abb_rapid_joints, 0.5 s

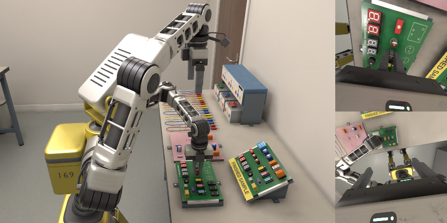R joints 160 -12 -130 48 -8 109 -132, 337 52 476, 0 0 -100, 0 -100 0, 110. L joints 89 41 -100 113 85 -81 -20, 392 138 42, 0 0 -100, 100 -4 0, 14. Torso joints 414. Base. Camera 149 -753 793, 11 88 -46, 99 -12 1
T_ROB_R: MoveAbsJ [160.4,-12.4,-130.1,48.5,-7.7,109.4,-131.9], vmax, fine, tool0;
T_ROB_R: g_MoveTo 110.0;
T_ROB_L: MoveAbsJ [89.3,41.0,-99.6,113.1,85.4,-81.0,-19.9], vmax, fine, tool0;
T_ROB_L: g_MoveTo 14.0;
Set_torso [414.1];
Set_base [0.0,0.0,0.0];

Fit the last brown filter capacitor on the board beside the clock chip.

T_ROB_R: MoveAbsJ [160.2,-12.5,-130.1,48.1,-7.7,109.6,-132.0], vmax, fine, tool0;
T_ROB_L: MoveAbsJ [87.7,40.7,-100.4,112.4,83.7,-79.7,-20.0], vmax, fine, tool0;
T_ROB_L: g_MoveTo 0.0;
